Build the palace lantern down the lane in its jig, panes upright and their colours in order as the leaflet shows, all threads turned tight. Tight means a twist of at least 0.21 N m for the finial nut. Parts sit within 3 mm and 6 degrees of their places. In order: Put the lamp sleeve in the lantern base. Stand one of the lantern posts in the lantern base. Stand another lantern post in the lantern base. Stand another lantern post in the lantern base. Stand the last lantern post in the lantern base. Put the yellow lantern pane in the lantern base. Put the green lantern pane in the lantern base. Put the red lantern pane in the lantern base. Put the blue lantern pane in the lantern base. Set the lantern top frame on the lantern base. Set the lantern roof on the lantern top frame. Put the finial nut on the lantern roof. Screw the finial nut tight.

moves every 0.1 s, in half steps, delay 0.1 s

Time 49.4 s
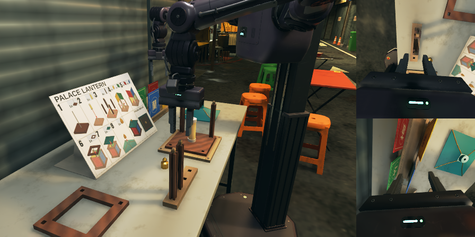C522 R479568572500600500600500505062e528487625 L505574406500600500407500536034e572479388

L502554501e481514506
L502566501500502500500
L504558501
L504542501e492532499
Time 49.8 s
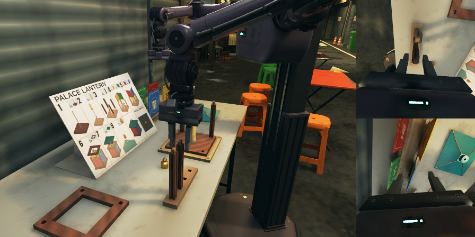C522 R479568571500600500600500505062e528487624 L505588406501600500407501537034e568483389

L502520501
hold
hold
L502498501499500502466
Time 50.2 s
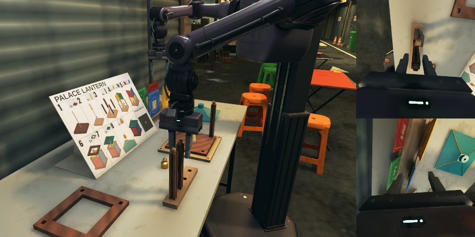C522 R479568571500600500600500505062e528486624 L505590406500600500407500537034e568486388

hold
hold
hold
hold
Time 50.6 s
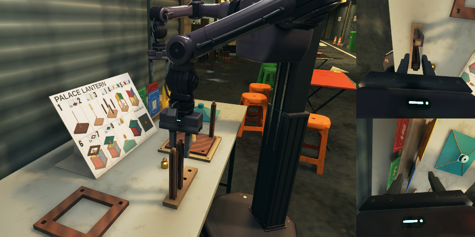C522 R479568571500600500600500505062e528486624 L505590406499600499407500537017e569486388

hold
hold
hold
L502480501
L503460503500498500500
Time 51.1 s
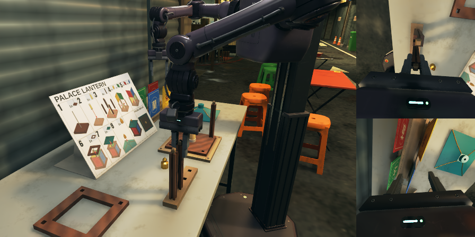C522 R479568571500600500600500505062e528486624 L505589406499600499407500537017e569485388

L500444517500486500500
L498436535500472500500
L493446566500454500500
L491462597501436498500e455490524
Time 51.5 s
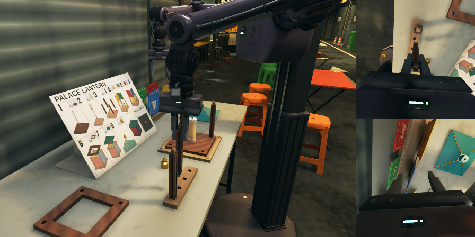C522 R479568571500600500600500505062e528486624 L504577415499600500401499515017e569482388

L488478617501426498500e435482540
L485486624500420500500e427480550
L487490625500418500500e427478556
L489490626502418501500e429486562
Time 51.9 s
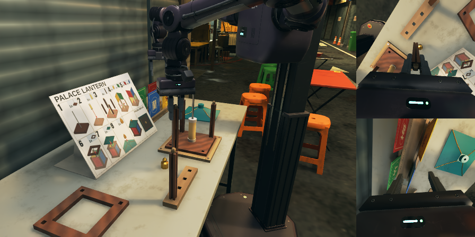C522 R479568572500600500600500505062e528487624 L500573441500600499410500457017e554478398

L489492624502418501500e429488572
L490498617500420500500e434486578
L489512600500430500500e441500576
L494528576502446501500e456518558
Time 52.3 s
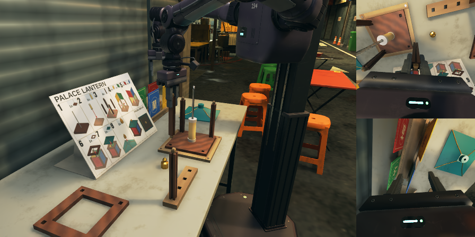C522 R479568572500600500600500505062e528487625 L497573467501600498449499414017e540476415

L497534544502466501500
L499532515502484501500
L502520501
hold
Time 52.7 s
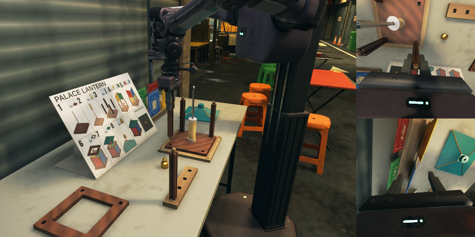C522 R479568572500600500600500505062e528487624 L496580473501600499463500407017e536480419

L503498499499500502500
hold
hold
L503512497
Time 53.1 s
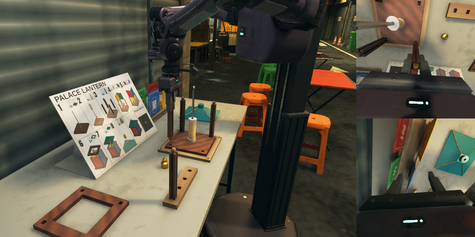C522 R479568572500600500600500505062e528487625 L496580474500600499463499407017e536480419

L504526495
L503528497
L503526497
L503524499
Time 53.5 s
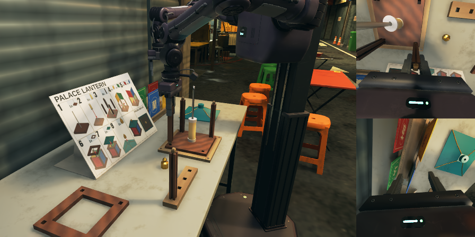C522 R479568572500600500600500505062e528487624 L497586473500600499463499407017e535484420

L504518499
L504510499
L503502499
hold
hold
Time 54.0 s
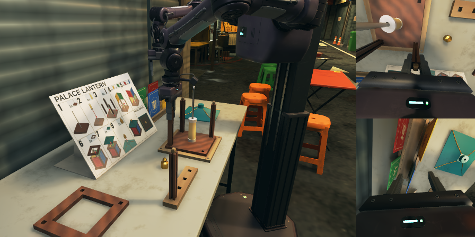C522 R479568572500600500600500505062e528487624 L497589473500600499463499407017e535485420

L503502499500500500517
hold
hold
hold
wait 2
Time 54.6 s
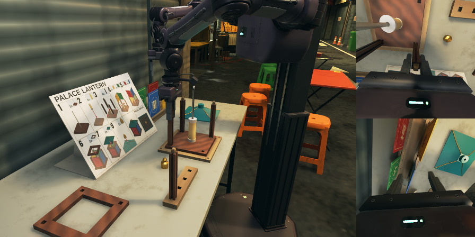C522 R479568572500600500600500505062e528487624 L497589473500600499463499407034e535486420

hold
hold
hold
hold
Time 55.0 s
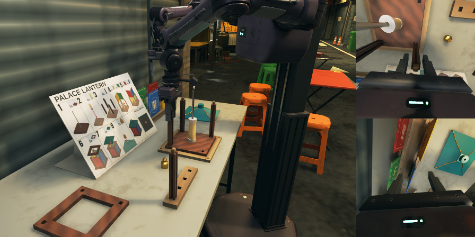C522 R479568572500600500600500505062e528487625 L497589473500600499463499407034e535485420

L503498499
hold
L503498497
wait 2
L503498499
hold
L503496499
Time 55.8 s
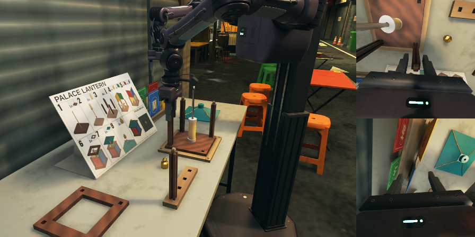C522 R479568572500600500600500505062e528487624 L497589473500600499463499407034e535485420

L503480499
L503460499
L502436494e509462493
L504420482e519450483
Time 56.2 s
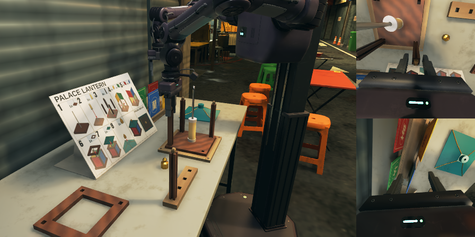C522 R479568572500600500600500505062e528486624 L497581473500600499463499407034e536480419

L505426451
L507444415
L508464390
L508480377500498500500e558488438
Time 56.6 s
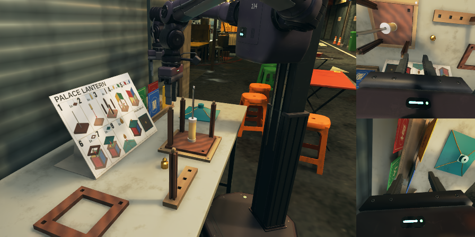C522 R479568572500600500600500505062e528487624 L497568456500600499463499407034e547473407

L509488374e561492443
L509488374e557496453
L509488376e555500460
L507488373e550502467
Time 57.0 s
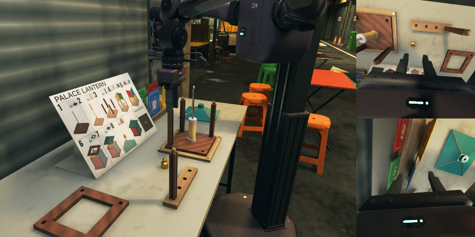C522 R479568572500600500600500505062e528487625 L499565428500600499464499407034e561472395

L509492374e544504473
L508496377e533506480
L507512392e519510488
L506528413
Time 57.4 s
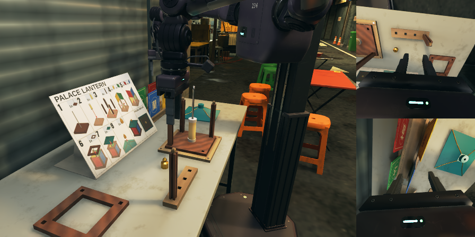C522 R479568571500600500600500505062e528487625 L500565401500600499464500407034e570474390

L503536450
L502536482
L503522497
hold
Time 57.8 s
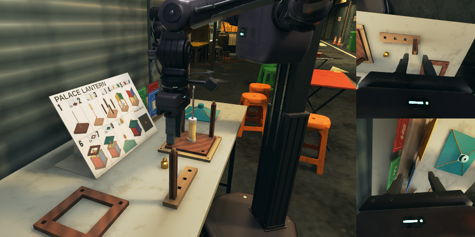C522 R479568571500600500600500505062e528487625 L500573394500600499464499407034e570477389

hold
hold
hold
hold
L501500503
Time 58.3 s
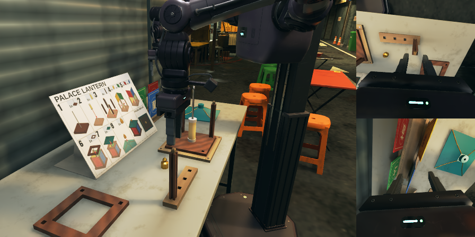C522 R479568571500600500600500505062e528487625 L501572394500600499464499407034e570477389

hold
hold
hold
L502516501
L501536503
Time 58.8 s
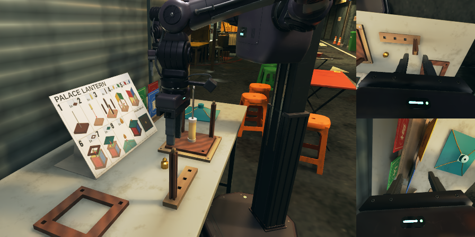C522 R479568571500600500600500505062e528487625 L500573394500600499464499407034e570477389

L501556503503500499500
L502566501e480540503
L504558499
L503542499
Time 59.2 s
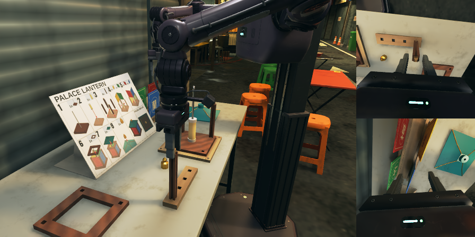C522 R479568571500600500600500505062e528486624 L500586395501600500464500407034e567484389

L502520501
hold
L504498501
L502498501500500500466
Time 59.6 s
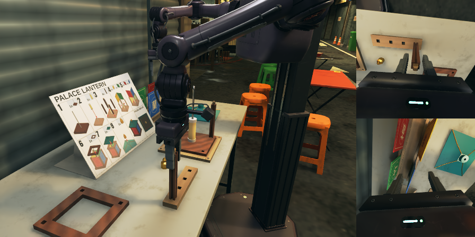C522 R479568571500600500600500505062e528487625 L500590395501600500464500407034e566486389

hold
hold
hold
hold
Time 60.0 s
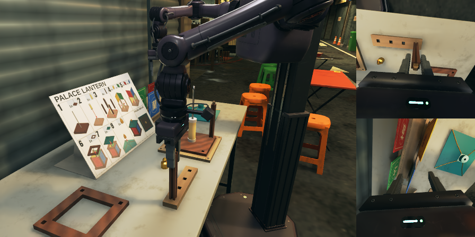C522 R479568571500600500600500505062e528487625 L500590395501600500464500407018e566486390

hold
hold
hold
L504484501
L504466501499502502500
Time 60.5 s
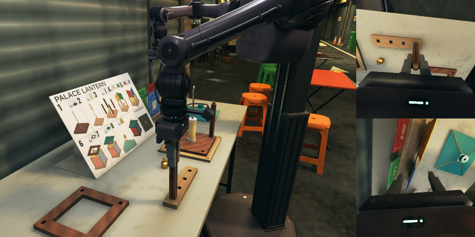C522 R479568571500600500600500505062e528487625 L500589395501600500464500407017e566485389

L505448508499516502500
L512440519500532500500
L518448538501554498500e506470502
L525464556501574498500e503472503
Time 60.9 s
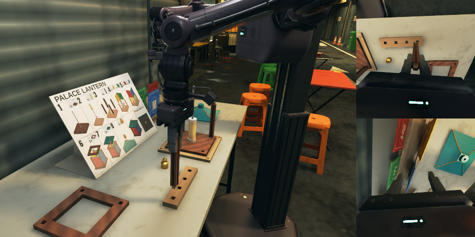C522 R479568571500600500600500505062e528487625 L502578399500600500442500419017e570480388

L528476563500584500500e503478503
L530484564500586500500e501480504
L529490566500588500500
L531494567500588500500
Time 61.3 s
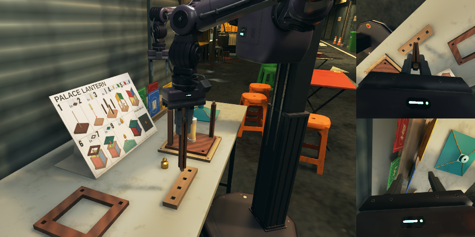C522 R479568572500600500600500505062e528487625 L508574414500600499404500473017e572475388

L531494567500588500500
L529492566500588500500
L529494566501588498500e480480514
L529494566501588498500e477478517
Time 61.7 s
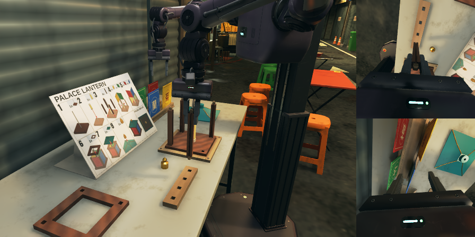C522 R479568571500600500600500505062e528487624 L515573428500600499408501540017e570472390

L529494568500588500500e474482518
L531494567502588501500
L532494565502588501500e476502513
L530496564500588500500e468504518
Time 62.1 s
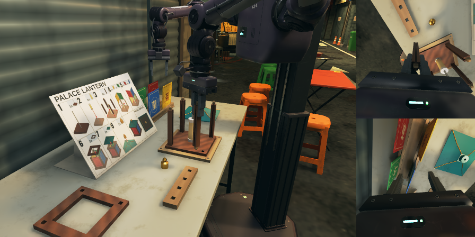C522 R479568572500600500600500505062e528487624 L521572444500600499455500589017e565470393

L529502566500586500500e460494528
L528508563502584501500
L525520554502574501500
L521530542500560500500
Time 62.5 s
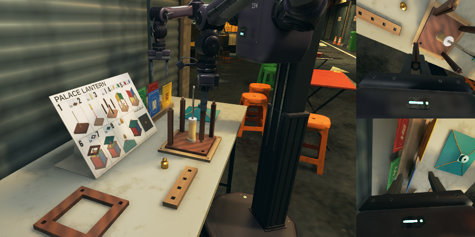C522 R479568572500600500600500505062e528487624 L527574457499600500517500599017e556469399

L513530524500538500500
L507526509500518500500
L504516501502508501500
hold
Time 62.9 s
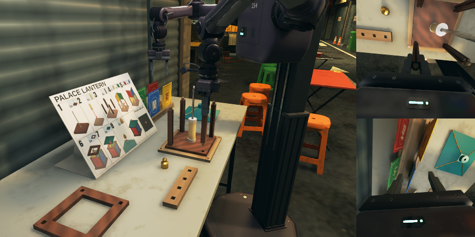C522 R479568572500600500600500505062e528487624 L528580461499600500536500593017e552472402

hold
hold
L503512499
L503526499498498499500
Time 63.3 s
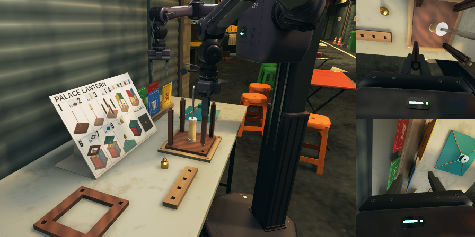C522 R479568572500600500600500505062e528487624 L528581461499600500536500593017e552472402

L503530499e486530503
L501526498e492534497
L503522497
L503518497
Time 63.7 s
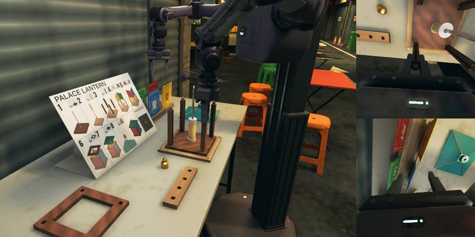C522 R479568572500600500600500505062e528486624 L528587461500600499535501594017e550478402

L504512499
hold
hold
hold
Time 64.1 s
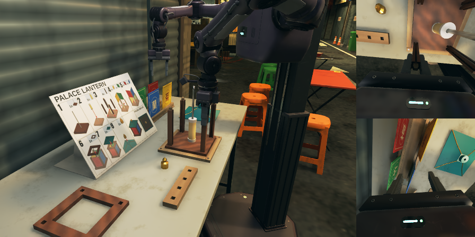C522 R479568572500600500600500505062e528486624 L528589461499600499535501594017e549479402

L503500499500500500517
hold
hold
hold
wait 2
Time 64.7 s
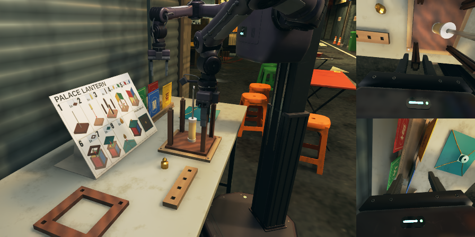C522 R479568572500600500600500505062e528486624 L528589461499600499535501594034e549479402

hold
hold
hold
hold
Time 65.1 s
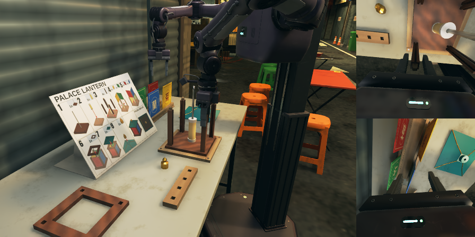C522 R479568572500600500600500505062e528486624 L528589461499600499535501594034e549479402

hold
hold
L503482497
L503460497
L502434494
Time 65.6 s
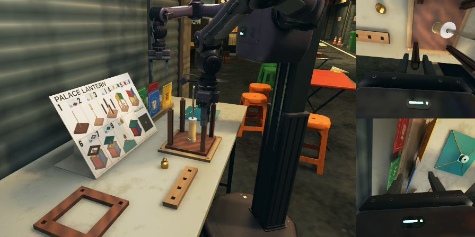C522 R479568572500600500600500505062e528486624 L528586460499600499535501594034e551477401

L500418487
L496428458
L490452426501500498500
L487474400e578496454
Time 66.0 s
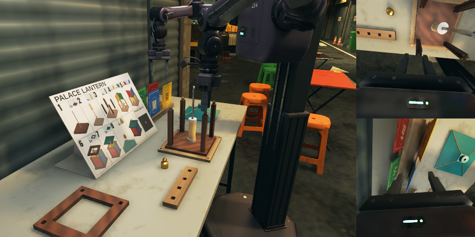C522 R479568572500600500600500505062e528486624 L527571454499600499535501594034e563470394

L483490381e579506458
L483496375e572516464
L483498377e561518473
L483498381e547512483
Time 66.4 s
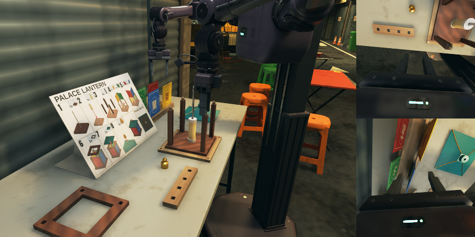C522 R479568571500600500600500505062e528487624 L523568428500600500535500594034e580473386

L486496393
L490496422
L494498451
L497498478
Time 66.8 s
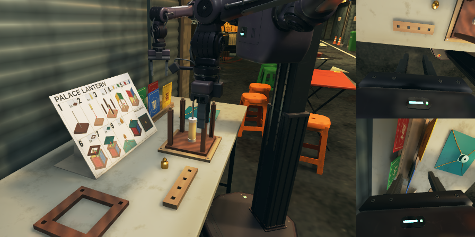C522 R479568571500600500600500505062e528487624 L520568408500600500535500594034e587475384

L500498494
hold
hold
hold
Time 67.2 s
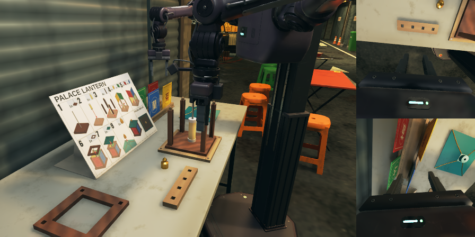C522 R479568571500600500600500505062e528487624 L520568406500600500535500594034e587475384

hold
L501500503
hold
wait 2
L504498501 B498504497
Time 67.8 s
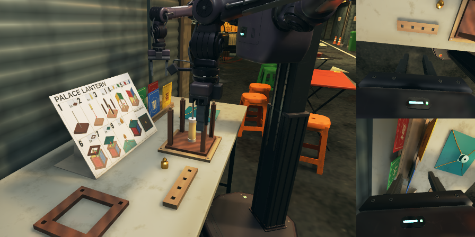C522 R479568571500600500600500505062e528487624 L520568406500600500535500594034e586475384

B493515489
B488529479
B484540471
B482545469
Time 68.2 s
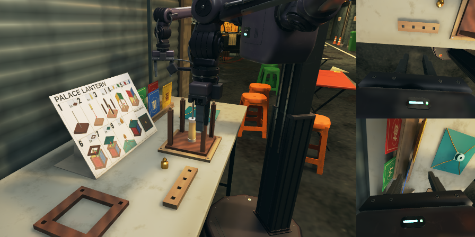C522 R490569570501600499600499499062e542487619 L520568402500600499541501591034e587476375

B484541471
B488530478
B494515489
hold
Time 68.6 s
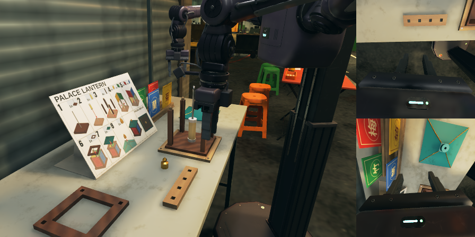C522 R503567562500600501600500493062e557487610 L523568393500600500547500588034e585475365

hold
hold
hold
hold
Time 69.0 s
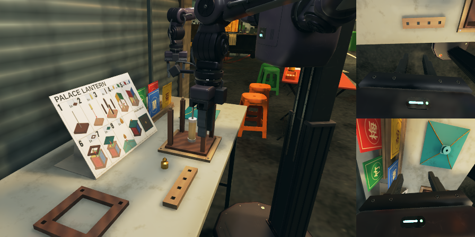C522 R501569565500600500600500493062e557487611 L521568396500600499547501588034e585475365

hold
L501500498
hold
hold
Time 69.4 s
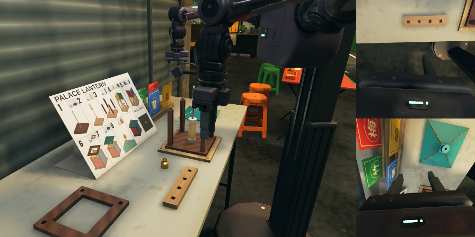C522 R502568564500600500600500493062e557487611 L522568395500600500547500588034e585475365

R497500514500504500500
R491500524500508500466e502486501
R479504546500514500500e504478501
R468504565499522502500e503478499
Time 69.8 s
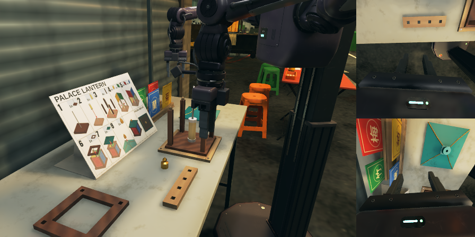C522 R499569570500600500599500486062e558484611 L522568395500600500547500588034e585475365

R462508582502526501500e497488497
R460512588502526501500e491498495
R468524571502522501500
R479532548501518503500
